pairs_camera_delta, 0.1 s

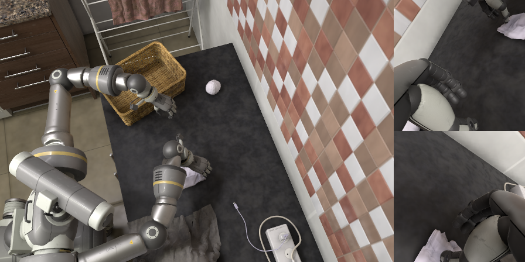R 14 149 1558, 2 42 91, 98 16 -10, 32, tips 13 17 104, 17 62 105, 3 63 105, -10 62 102, -23 64 92. L -129 -67 1574, 3 42 91, -96 -25 14, 28, tips 13 -19 105, 18 -60 105, 3 -60 105, -10 -60 102, -23 -62 92. Camera 1529, -2 -42 -91

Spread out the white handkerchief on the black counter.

R: position x=+0 y=+2 z=-7 rotation rx=-0.2 ry=-3.8 rz=-8.1 grip=+1 thumb thumb_x=+0 thumb_y=-1 thumb_z=+0 index index_x=+0 index_y=+0 index_z=+0 middle middle_x=+0 middle_y=+0 middle_z=+0 ring ring_x=+0 ring_y=+0 ring_z=+0 little little_x=+0 little_y=+0 little_z=+0 | L: position x=+0 y=+0 z=+0 grip=+1 thumb thumb_x=+0 thumb_y=+0 thumb_z=+0 index index_x=+0 index_y=+0 index_z=+0 middle middle_x=+0 middle_y=+0 middle_z=+0 ring ring_x=+0 ring_y=+0 ring_z=+0 little little_x=+0 little_y=+0 little_z=+0
